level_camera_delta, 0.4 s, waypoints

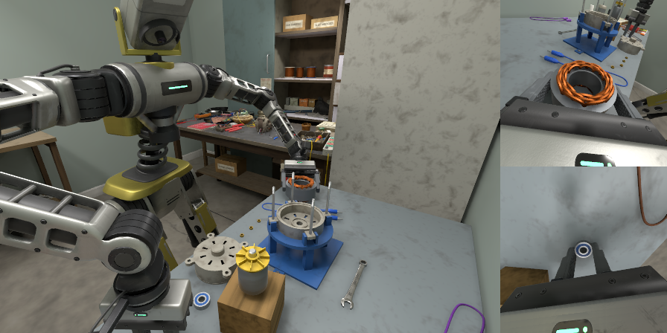R -150 409 244, 0 100 0, -100 0 3, 30. L 165 392 735, -11 30 -95, -99 0 11, 102. Base. Camera 426, -1 39 92, 100 2 0

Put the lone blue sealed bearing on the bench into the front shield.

R503453503500493500470 L500499500500500500490 B500500500
